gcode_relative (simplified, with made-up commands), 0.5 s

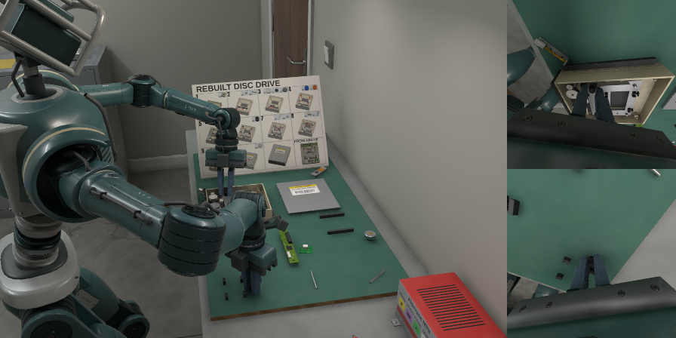R 343 -325 26, 1 0 -100, 34 -94 0, 11. L 460 41 53, -20 -24 -95, 77 -64 0, 15. Base. Camera -37 -1064 762, 42 78 -47, 87 -49 -3

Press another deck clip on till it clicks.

T1 G91 G1 X0.0 Y0.0 Z0.0 A0.0 B0.0 C0.0 S7.0
T2 G91 G1 X-2.8 Y-3.5 Z11.6
